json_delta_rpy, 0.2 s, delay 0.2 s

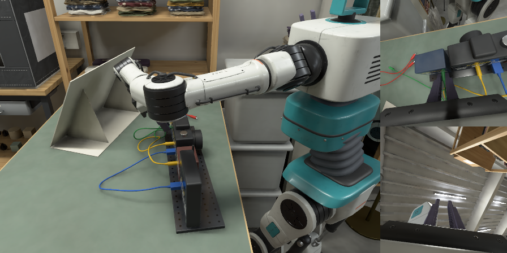R 285 -131 406, 16 36 92, 62 69 -38, 26. L 392 402 60, 0 -46 -89, -89 40 -21, 12. Base. Camera -362 783 549, 73 -47 -51, -54 -84 1

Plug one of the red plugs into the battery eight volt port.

{"left": {"position": {"x": 1.9, "y": 8.4, "z": 11.1}, "grip": 0.17}}
